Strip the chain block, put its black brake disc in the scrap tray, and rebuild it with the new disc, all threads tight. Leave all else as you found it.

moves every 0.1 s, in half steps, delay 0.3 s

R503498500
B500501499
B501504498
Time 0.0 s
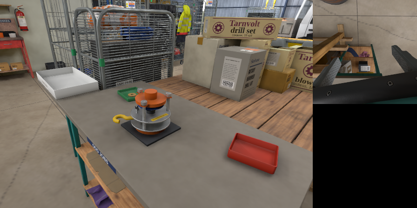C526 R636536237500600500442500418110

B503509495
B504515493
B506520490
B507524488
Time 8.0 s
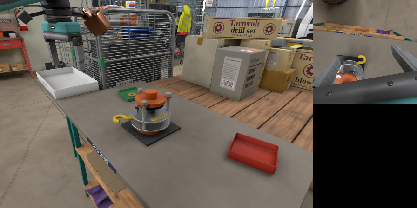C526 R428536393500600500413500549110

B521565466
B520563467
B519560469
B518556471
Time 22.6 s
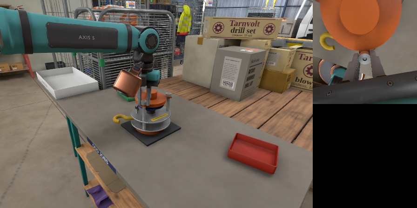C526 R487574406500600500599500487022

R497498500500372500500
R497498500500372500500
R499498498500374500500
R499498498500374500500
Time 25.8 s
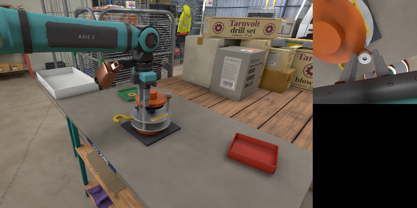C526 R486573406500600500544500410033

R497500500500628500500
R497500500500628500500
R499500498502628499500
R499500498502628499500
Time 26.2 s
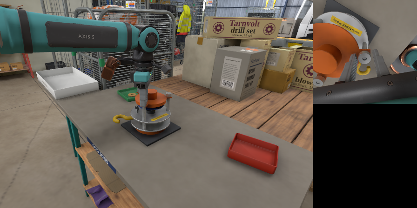C526 R487573406500600500478500403033

R499498498502628499500
R497498500500628500500
R499498498500628500500
R499498498500626500500
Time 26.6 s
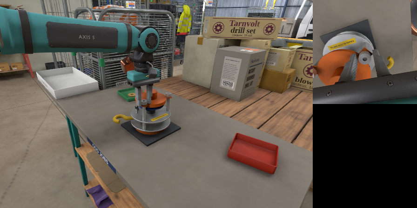C526 R487574406500600500414500450033

R499498498502626499500
R497496500500626497500
R497498500499628498500
R499498498500628500500
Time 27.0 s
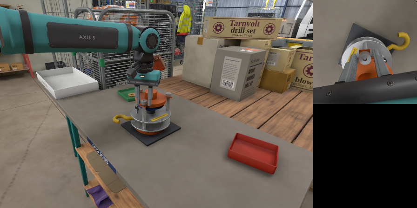C526 R487574406499600500404499529033

R499498498500628500500
R499496498500628500500
R497496500500628500500
R499498498500628500500
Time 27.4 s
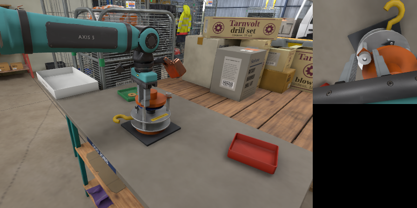C526 R486574406500600500455500589033

R499498498498626501500
R499498498498626501500
R497498500498626501500
R497498500498628501500
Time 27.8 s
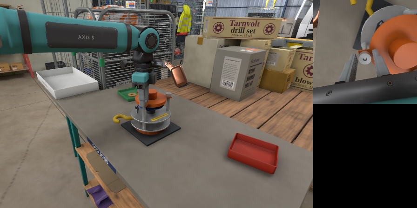C526 R486574406500600501535499594033

R499498498498628501500
R499498498498628501500
R499498498500600500500
R499498498500558500479
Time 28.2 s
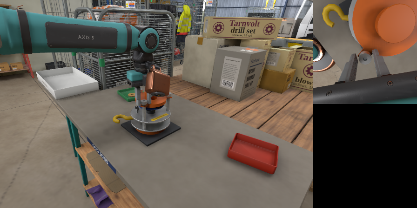C526 R486574406500600501592500540033

R499498498500514500500
R499498498500484500500
R499498498500448500500
R497498500500412500500
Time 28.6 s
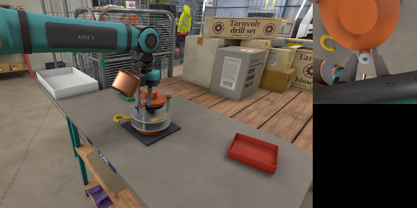C526 R486574406500600500597500476024

R497498500500384500500
R497498500500374500500
R497498500500372500500
R497498500500372500500
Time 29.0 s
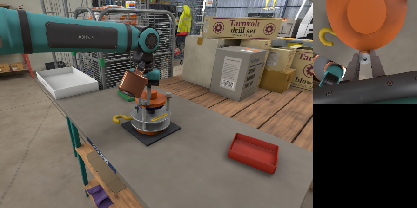C526 R487574406500600500600500502023

R497498500500372500500
R497498500500372500500
R497498500500374500500
R497498500500374500500
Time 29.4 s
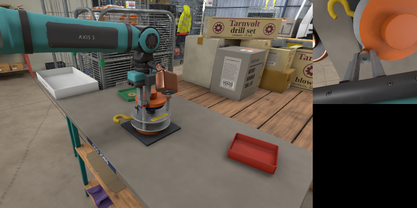C526 R487574406500600500567500574023

R496498498502372499500
R496498498502372499500
R496498498500372500500
R497498497500372500500
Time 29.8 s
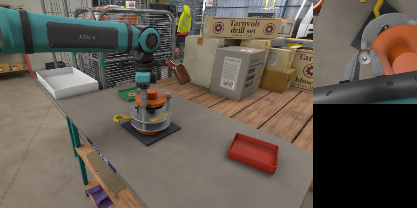C526 R487574406500600500493500600023

R497498497500372500500
R497498497500372500500
R497498497500372500500
R497498497500372500500
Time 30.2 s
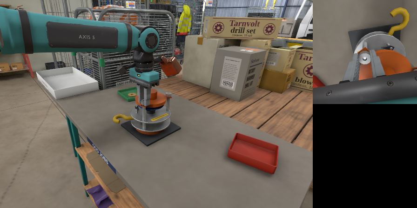C526 R487574406500600500422500563023

R497498497500372500500
R497498497500374500500
R497498497500374500500
R499498498500372500500
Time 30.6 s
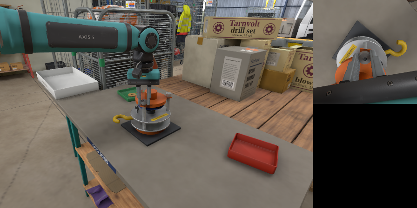C526 R487573406500600500401500486023

R499496498500372500500
R499496498500372500500
R499494498500372500500
R499492498500372500500
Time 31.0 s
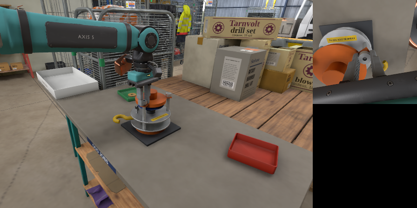C526 R486573406500600500442500419023

R499492498500386500500
R499492498500428500500
R499492498500468500500
hold
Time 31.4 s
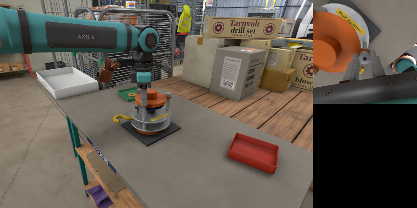C526 R486573406500600500520500402023

hold
hold
R499492498500512500511
R499492498500528500500
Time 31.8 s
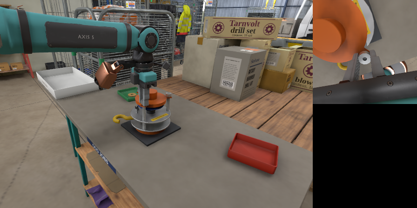C526 R486573406500600500550500414023

R499494498500564500500
R499500498500598500500
R499502498500620500500
R499502498501626502500
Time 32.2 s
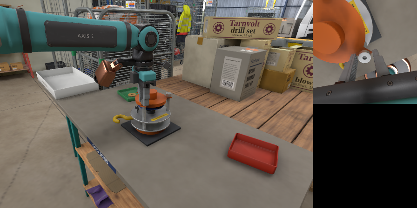C526 R486572406500600500541500409034

R499502498501628502500
R499500498500628500500
R497500500500628500500
R497498500502628499500
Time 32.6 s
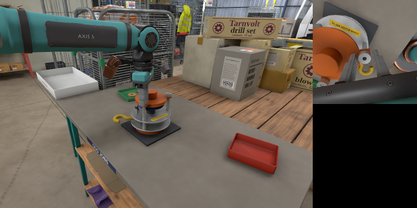C526 R487573406500600500468500405034

R499498498502628499500
R499498498500628500500
R499498498500628500500
R497498500500628500500
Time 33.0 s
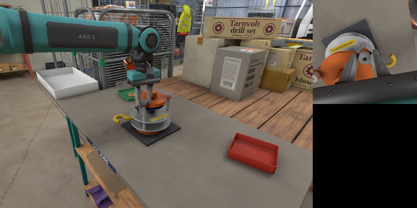C526 R486573406500600500409500459034

R497496500500626497500
R499498498499626498500
R499498498499626498500
R499498498500628500500
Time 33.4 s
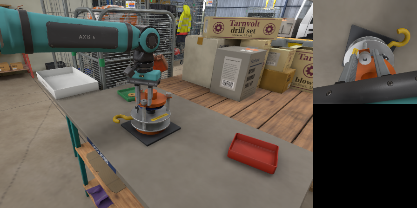C526 R486573406499600500408499539034

R497498500500628500500
R499498498500628500500
R499498498499628498500
R499498498499628498500
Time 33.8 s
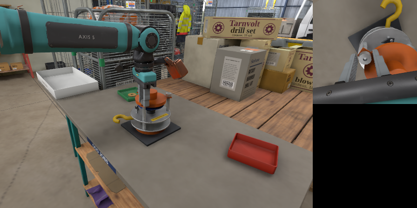C526 R486573406500600500464500593034

R497496500500628500500
R497498500500626500500
R499498498498626501500
R499498498498626501500
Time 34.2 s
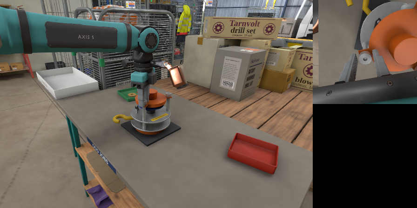C526 R486573406500600500544500590034

R500496500498628501500
R499496498500628500500
R499498498500600500500
R499498498500558500479
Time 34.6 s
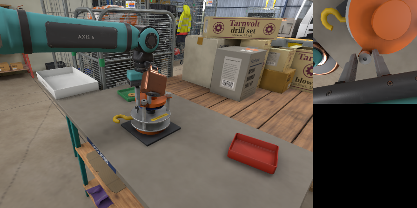C526 R486573406500600500595500530034

R499498498500518500500
R497498500500494500500
R497498500501460502500
R497498500500420500500
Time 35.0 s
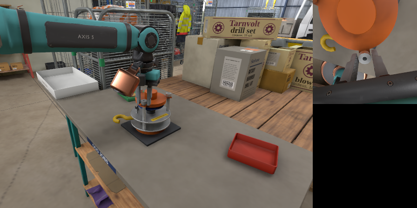C526 R486573406500600500597500475023

R497498500500388500500
R497498500500374500500
R497498500500372500500
R497498500500372500500
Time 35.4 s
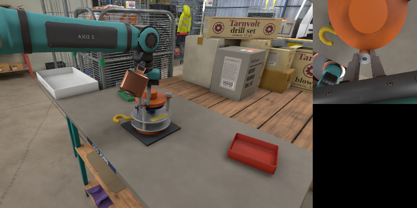C526 R487573406500600500600500506023

R497498500500372500500
R497498500500370500500
R497498500500372500500
R497496500502372499500
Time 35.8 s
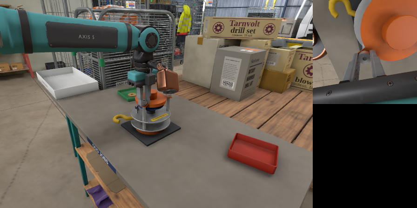C526 R487573406500600500565500576023

R497496500502372499500
R497494497503372500500
R497494497501372502500
R497494497500392500500
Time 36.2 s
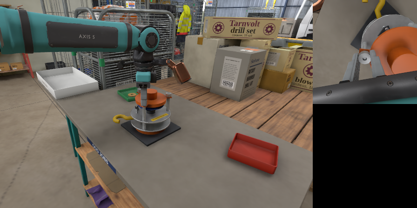C526 R487573406500600500488500599023

R496494498500436500500
R497496500500476500500
hold
hold
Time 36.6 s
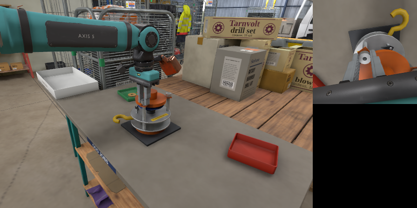C526 R487573406500600500424500565023

R499482498
R499466496
R503456485500502500500
R507464471500504500500
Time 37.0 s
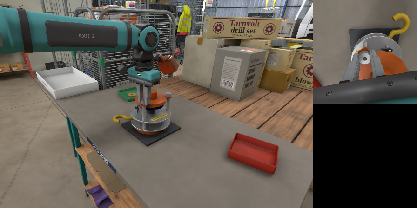C526 R486572406500600500421500561023

R515486446500508500500
R521512425500508500500
R527536410500508500500
R527550407500508500500
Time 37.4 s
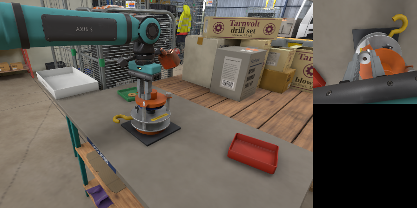C526 R487566403500600500422500562023

R525560414499508498500
R521562422499508498500
R519566432499508498500
R515570440500508500500
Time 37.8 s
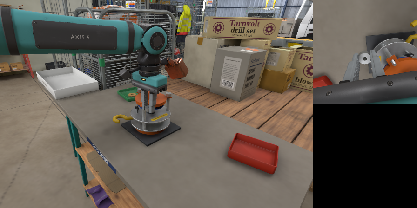C526 R492573387499600501425499567023

R513574450500508500500
R511576460499508498500
R507582468499508498500
R505586475499506498500
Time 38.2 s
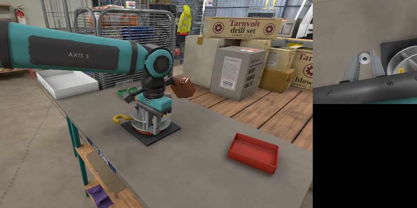C526 R496586375499600501429499570023

R503582485500506500500
R501570492500506500500
R500550497
R499532498
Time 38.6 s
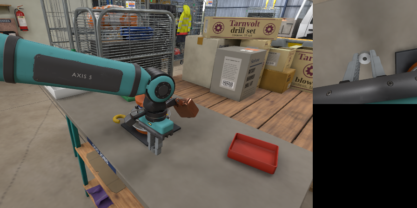C526 R498602369500600500432500574023

R497514500
hold
R497500500
hold
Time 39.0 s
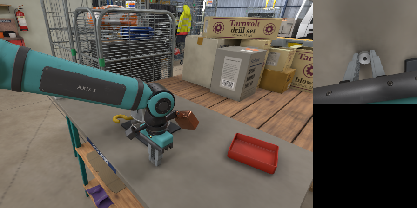C526 R498611368500600500434500575023

hold
R497500500500500500518
hold
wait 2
R500484500
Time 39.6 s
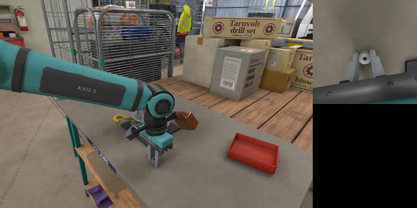C526 R498611368500600500434500575029

R500462500
R499438506
R499424511
R504418523500522500500
